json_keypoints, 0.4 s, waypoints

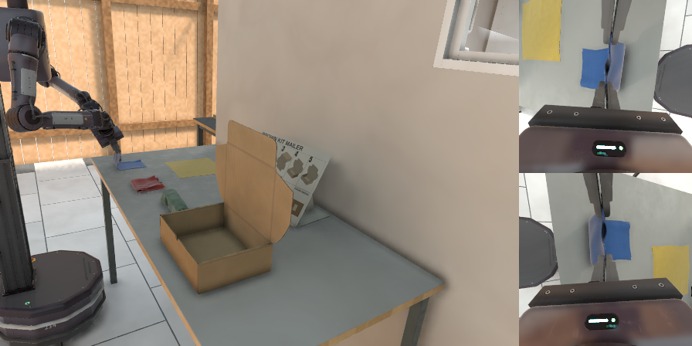R 379 -27 903, 35 41 -84, 91 6 41, 3. L 375 65 903, 40 -36 -84, -91 -6 -41, 3. Base. Camera 146 -1863 1461, 46 82 -34, 88 -47 6
{"right": {"points": [336.4, -76.0, 1003.6, 368.3, -27.4, 898.0, 389.0, -26.0, 907.3]}, "left": {"points": [326.1, 108.8, 1004.3, 364.3, 64.7, 898.8, 384.9, 66.0, 908.2]}, "base": [0.0, 0.0, 0.000]}

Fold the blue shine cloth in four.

{"right": {"points": [396.3, -71.7, 1007.6, 404.5, -24.6, 897.1, 424.1, -23.2, 900.9]}, "left": {"points": [384.9, 113.3, 1007.8, 399.1, 67.9, 897.2, 419.0, 69.2, 901.1]}}
